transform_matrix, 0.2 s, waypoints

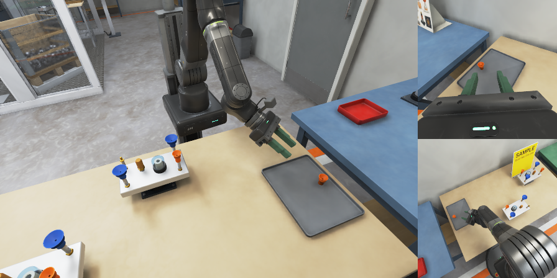R 599 123 999, 68 50 -54, 59 -81 0, 44. Base. Camera 960 -266 1479, -71 25 -66, 39 92 -6
matrix: 0.436 0.590 0.679 0.599 0.317 -0.807 0.498 0.123 0.842 -0.001 -0.539 0.999; gripper: 0.044
base: 0.000 0.000 0.000

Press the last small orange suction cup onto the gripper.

matrix: 0.381 0.702 0.601 0.657 0.371 -0.712 0.596 0.201 0.847 -0.004 -0.532 0.952
